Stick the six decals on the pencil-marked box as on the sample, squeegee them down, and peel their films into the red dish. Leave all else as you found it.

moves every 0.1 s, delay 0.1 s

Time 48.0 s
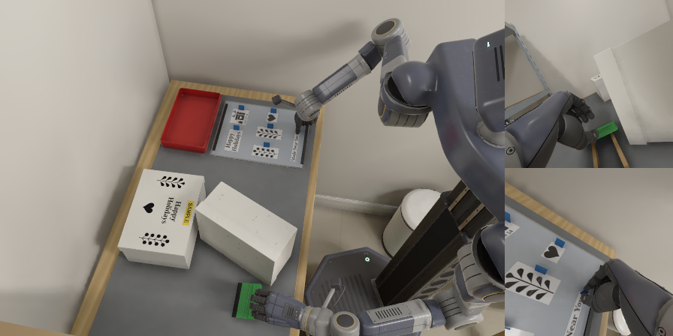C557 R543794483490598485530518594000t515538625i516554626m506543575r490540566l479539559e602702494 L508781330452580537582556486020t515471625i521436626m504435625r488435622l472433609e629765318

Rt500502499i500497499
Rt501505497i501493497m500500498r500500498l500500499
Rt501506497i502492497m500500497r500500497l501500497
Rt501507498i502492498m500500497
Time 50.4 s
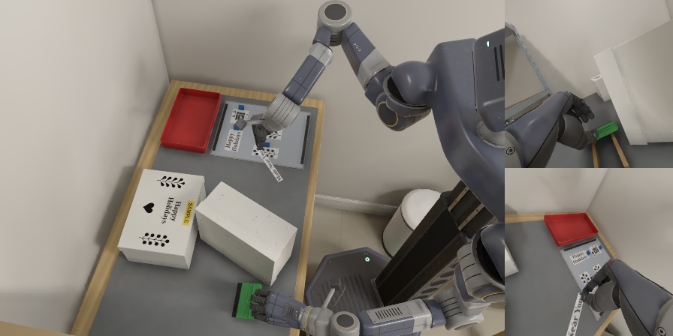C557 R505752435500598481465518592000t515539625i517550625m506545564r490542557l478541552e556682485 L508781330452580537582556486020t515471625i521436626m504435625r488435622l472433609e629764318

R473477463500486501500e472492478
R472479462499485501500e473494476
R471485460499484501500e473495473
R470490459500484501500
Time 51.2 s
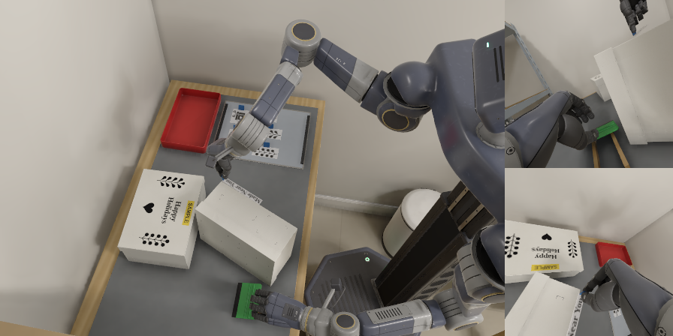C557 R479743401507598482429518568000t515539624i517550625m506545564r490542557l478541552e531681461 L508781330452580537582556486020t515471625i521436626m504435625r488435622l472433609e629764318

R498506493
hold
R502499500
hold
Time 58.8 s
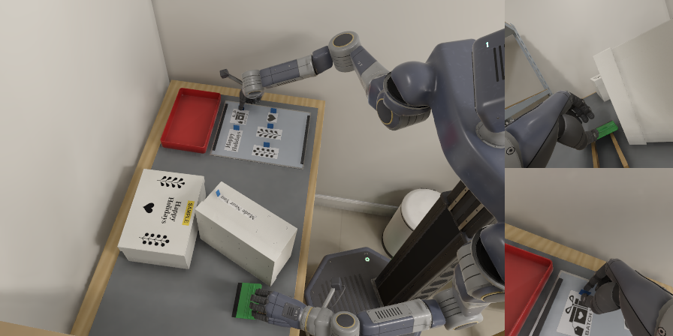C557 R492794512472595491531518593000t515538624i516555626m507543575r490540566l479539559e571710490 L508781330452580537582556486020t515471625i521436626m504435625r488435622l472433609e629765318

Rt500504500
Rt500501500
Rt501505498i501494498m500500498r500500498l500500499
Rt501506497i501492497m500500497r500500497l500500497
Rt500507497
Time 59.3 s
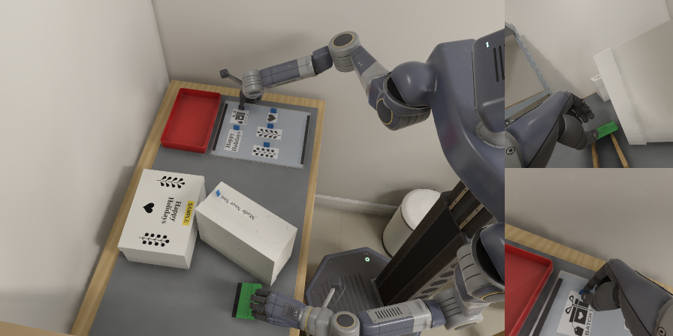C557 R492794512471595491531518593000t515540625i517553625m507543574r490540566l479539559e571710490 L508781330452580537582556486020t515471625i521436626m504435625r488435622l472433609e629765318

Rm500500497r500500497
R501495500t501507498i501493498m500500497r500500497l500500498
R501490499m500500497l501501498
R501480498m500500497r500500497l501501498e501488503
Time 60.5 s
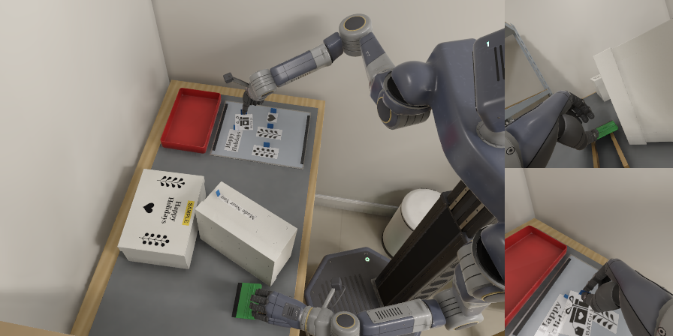C557 R495773487473595486511518598000t515540624i517551625m507544565r490541558l479541552e576697493 L508782330452580537582556486020t515471625i521436626m504435625r488435622l472433609e629765318

R507480451500487500500e493490499
R507479451499488500500e490489498
R507479451499488500500e486491496
R506479451500488501500e484492496
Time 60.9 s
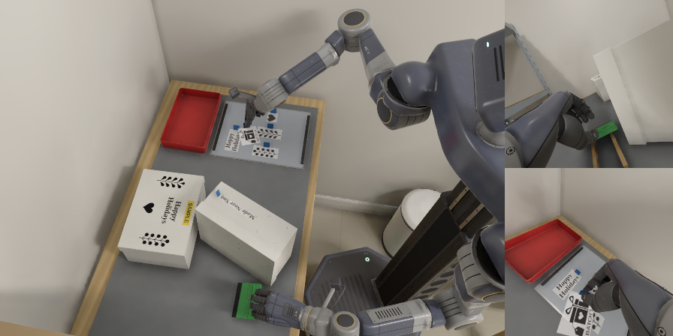C557 R498763463477595480490518598000t515540624i517551625m507545564r490542558l479541552e572692492 L508781330452580537582556486020t515471625i521436626m504435625r488435622l472433609e629764318

R506480451499488500500e482492494
R506479451499487500500e478493491
R507480451500487500500e474493488
R507480451500488500500e471493486
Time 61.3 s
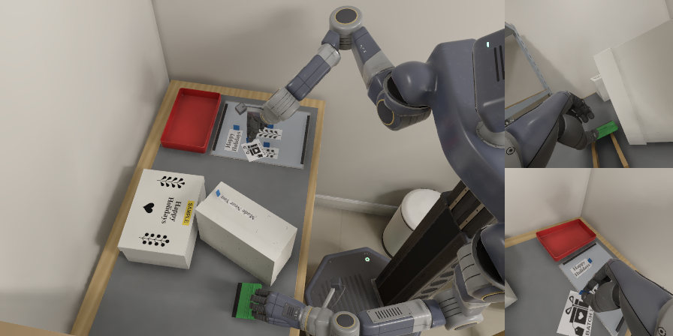C557 R500755441481595476471518594000t515540624i517551625m507545564r490542558l479541552e562688489 L508782330452580537582556486020t515471625i521436626m504435625r488435622l472433609e629765318

R507479451499488500500e470493483
R507480451499487500500e470492481
R507481451500487501500e468494478
R507483450500487501500e467493474
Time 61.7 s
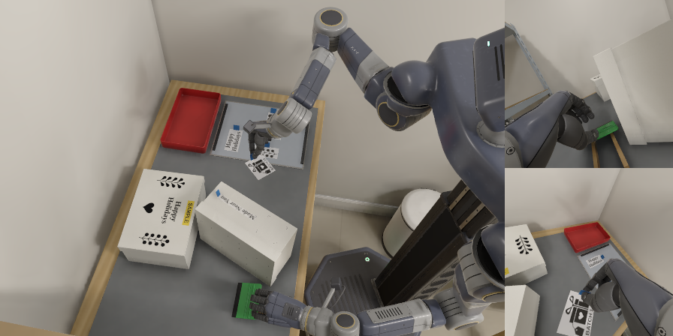C557 R503746420485595472454518587000t515540624i517551625m507545564r490542558l479541552e549685481 L508782330452580537582556486020t515471625i521436626m504435625r488435622l472433609e629765318

R507487448499487500500e466495469
R507492448499487500500e467498465
R507495448499487500500e469499463
R506499450500488500500e471501461
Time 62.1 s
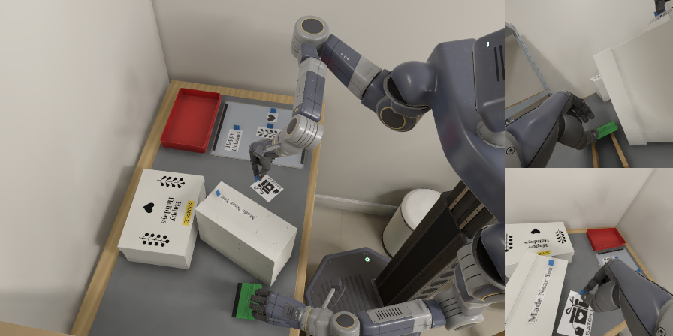C557 R506741397491595470438518576000t515540624i517551625m507545564r490542558l479541552e534683466 L508782330452580537582556486020t515471625i521436626m504435625r488435622l472433609e629764318

R505502454500490500500e475504464
R502507467499493500500e484506472
R499509481e492504484
R499506492e496503492 Le498503500
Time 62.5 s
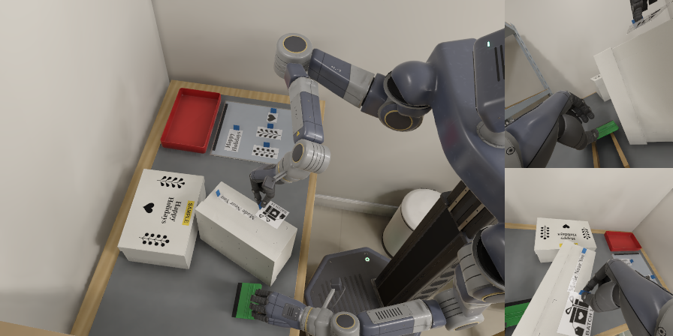C557 R507743379495595468428519567000t515540624i517551625m507545564r490542558l479541552e526685454 L508782330452580537582556486020t515471625i521436626m504435625r488435622l472433609e629765318

hold
hold
hold
hold
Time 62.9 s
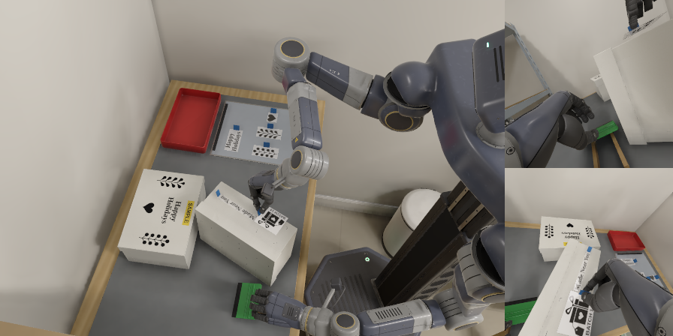C557 R506744379495595468428519567000t515540624i517551625m507545564r490542558l479541552e526685453 L508781330452580537582556486020t515471625i521436626m504435625r488435622l472433609e629765318

hold
R501501496501500501500
R501503491501501502500
R502504489
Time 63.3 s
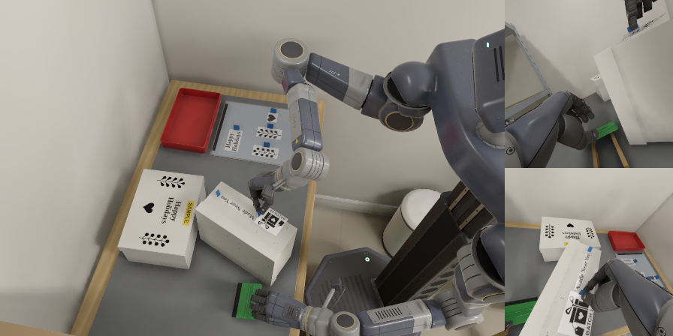C557 R506745377493595469428517568000t515540624i517551625m507545564r490542558l479541552e524686450 L508781330452580537582556486020t515471625i521436626m504435625r488435622l472433609e629765318

R502504490
R501505494
R501506498
R502507499
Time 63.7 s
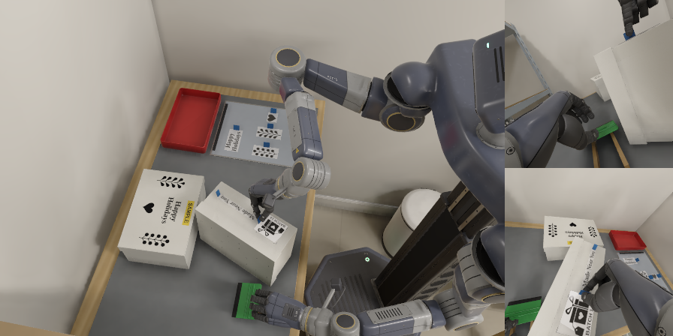C557 R506748374493595469429517568000t515540624i517551625m507545564r490542558l479541552e523687447 L508782330452580537582556486020t515471625i521436626m504435625r488435622l472433609e629765318

R502506499
hold
hold
hold
R502502500t500503499i500497499 L501502500500501503500
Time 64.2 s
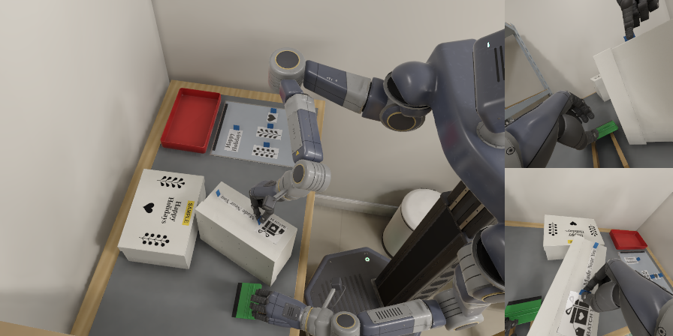C557 R506749374493595469429517568000t515540624i517551625m507545564r490542558l479541552e523688447 L508781330452580537582556486020t515471625i521436626m504435625r488435622l472433609e629765318

Rt500501500i500501500 L503505500501501506500
Rt500498500i500502500 L504510500502500509500
R501501500t500497500i500503500 L505513500502499512500
Rt500496500i499504500 L505516500502499512500
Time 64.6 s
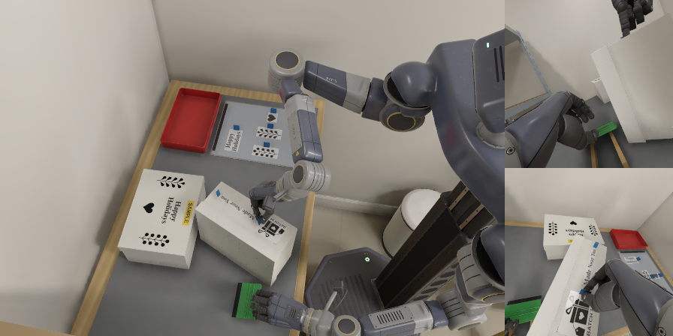C557 R506749373493595469429517568000t515539624i517553625m507545564r490542558l479541552e523689447 L509784330444573539575565486020t515471625i521436626m504435625r488435622l472433609e633764318

Rt500493500i499508500m500500502r500500502l500499502 L502516500502499511500
R501498500t500495500m500498504r500498503l500498504 L497516501501499508500
R501496500t500497500m500498505r500499506l500499503 L492515501
R501491503m500500503l500500503 L489511502
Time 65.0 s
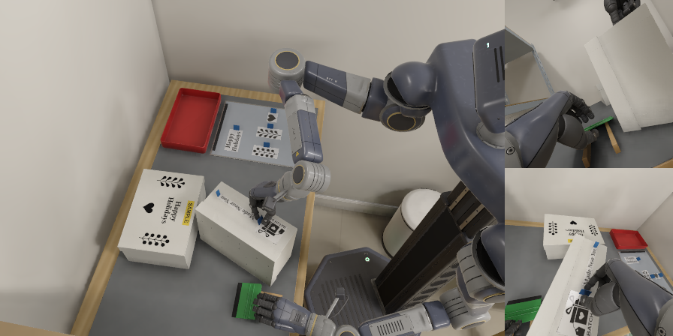C557 R506749373493595469429517568004t515532624i516560625m507543567r490540560l478540555e523688447 L508792330434564539566574489020t515471625i521436626m504435625r488435622l472433609e631764319

R500486507500499499500t500498500i499503500m500500502r500500504l500500503e504491509 L488505502
R493484512498497499500m500500502l500500502e509491518 L488501502
R484485517497495498500r500500502l500500502e514494529 L488501503t499501500
R473486524496493497500i500501500m499500502e520498538 L488501503t499502500
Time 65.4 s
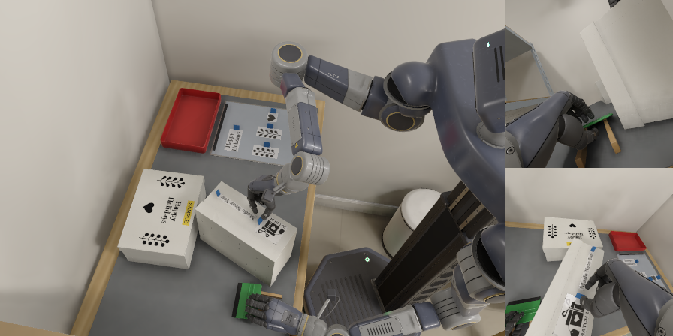C557 R504743377495594467427519566007t515531624i515563625m507543570r490540565l478540558e526685455 L503794331434564539566574489019t516469625i521436626m504435625r488435622l472433609e625765319

R464487530494491496500m499500502e526502542 L489501503t499496500i500505500m500503501r500504500l500504500
R460489532493489496500m500500502l501499501e527505538 Li500506500m500504500r500505500l500505500
R459491532494488496500m500500502 L499500500i500506500m500505500r500505500l500505500
R459494532494489495500m500501502 Lt500497500i500506500m500505500r500505500l500505500
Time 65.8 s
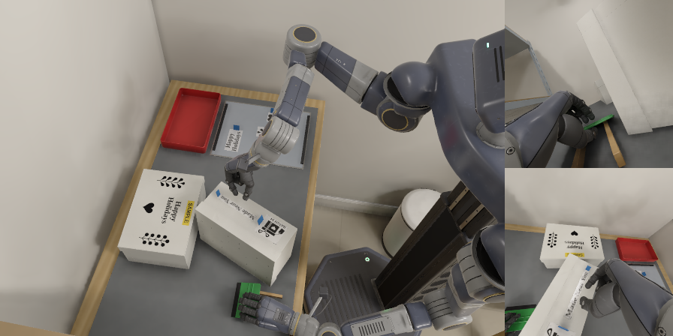C557 R491739388505592460421528555008t515530624i515563625m506543572r490540566l478540559e535686468 L499794332434564539566574489013t515466624i521439626m504438625r488438622l472436609e623766318

R460499532494489495500 Lt500496500i500506500m500505500r500505500l500505500
R460504532495489495500e503515503 Lt500496500i500506500m500505500r500505500l500505500
R460507531495489495500e496511496 Lt500499499i500503499m500501499r500501500l500507500
R462510529495489495500 L501500500t501491497i500505498m500501499r500502499
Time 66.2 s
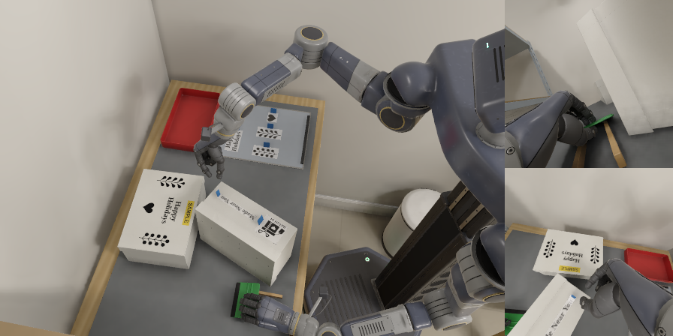C557 R471738404521586453416540536008t515530624i515564625m506544574r490540566l479539559e539693473 L499794332434564539566575489006t515465625i521445627m504443626r487443622l472443609e623765318

R466510526496490496500 Lt502484494i499508496m500503498r500503499
R474507520497493497500 Lt502480493i499510496m500504498
R484505513498495498500 Lt502482493i499510496r501503499l501501499
R494502506 Lm500504498r501504498l501502499
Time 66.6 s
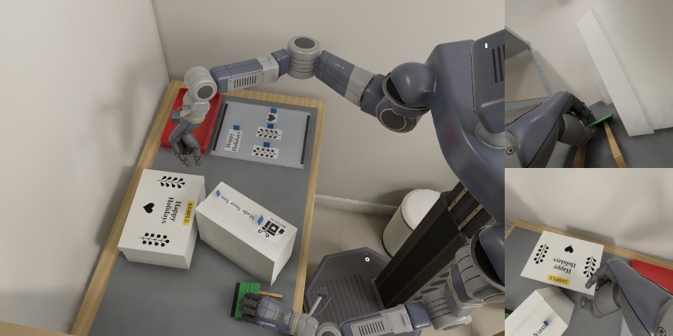C557 R457742415533581451415548522008t515530624i515564625m506544574r490540566l479539559e534697467 L498794332434564539566575489003t515463624i521446626m504443625r487443622l472447610e623766318

hold
Lt502483494l501501500
R501499499 Lr500503499
L501500499
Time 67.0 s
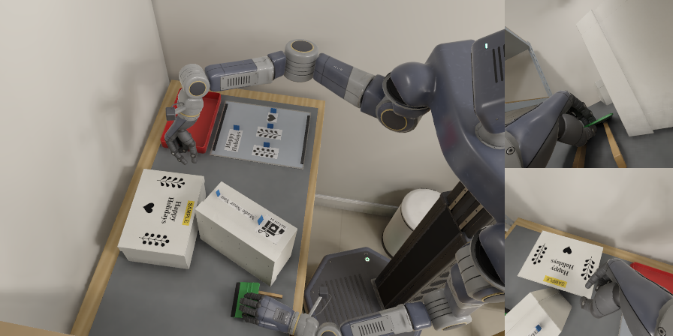C557 R456743416534581451415548520008t515530624i515564625m506544574r490540566l479539559e534697467 L499794332434564539565575489003t515462624i521446626m504443625r488443622l472447609e623766318

L499497499
L497493500
L496489500
L497485500
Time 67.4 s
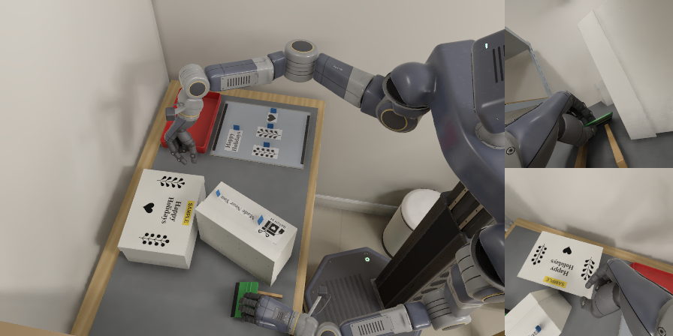C557 R456743416534581452415548520008t515530624i515564625m506544574r490540566l479539559e534697466 L498792332434564539566575489002t515462624i521446626m504443625r487444622l472447609e622766318

L498476500t501485494i500511495l499502499
L498465502500501499500t501485494i499513495
L493455506498503497500
L488449509497505494500
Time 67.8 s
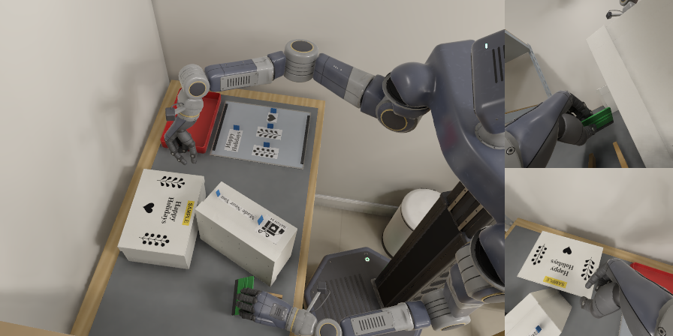C557 R456743415534581452415548520008t515530624i515564625m506544574r490540566l479539559e534697466 L496782333435565539566574488001t516460623i521445626m504444624r488445621l472448609e622766318

L485448512497506491500
L483450512496505490500
L482450513495505490500
L483450515495506490500
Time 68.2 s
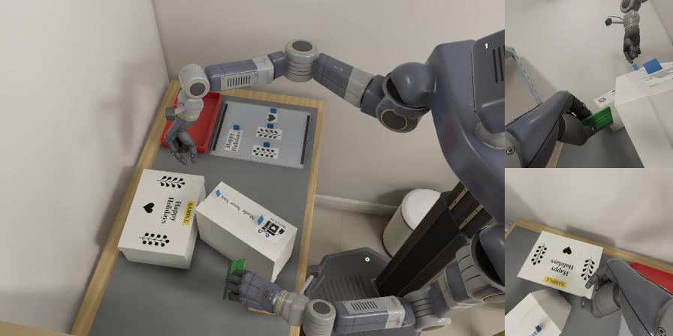C557 R456743416534581452415548520008t515530624i515564625m506544574r490540566l479539559e534697466 L490760338446574540573565478001t516460623i520445626m504445624r488446621l471449608e608766318

L484451519495507489500
L485454524494507488500t500486495m500502500r500501500e437472505
L487461533493508487500
R502499500 L490468540492509487500
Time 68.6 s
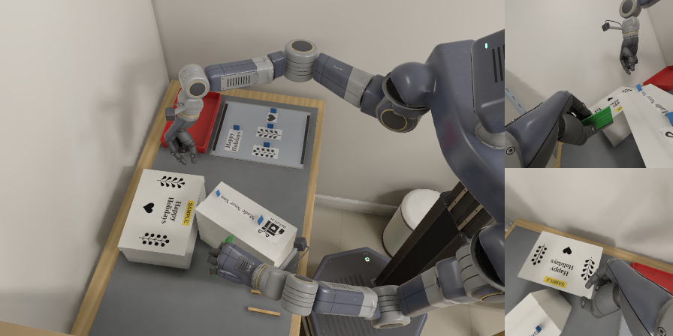C557 R456743415534581452415548520008t515530624i515564625m506544574r490540566l479539559e534697467 L482737349466586537580547464001t516460623i520445626m504445624r488446621l471449609e575754320

L493478545491510487500
L495486548491510487500
L498495551491509487500
L501501553491509487500
